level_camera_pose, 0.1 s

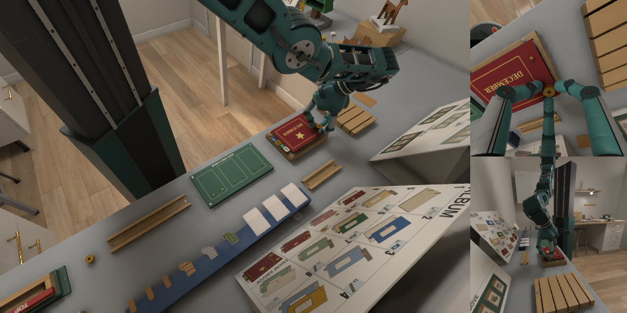R 268 550 502, 0 100 0, 93 0 -37, 24, tips 0 -20 153, 17 10 153, -17 10 152. Base. Camera 607, -1 82 57, 100 1 0
R567637376500600500593500463024t500500500i500500500m500500500 B500500500

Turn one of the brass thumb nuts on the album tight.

R567637376500600500593500463020t500504500i497498500m502499501
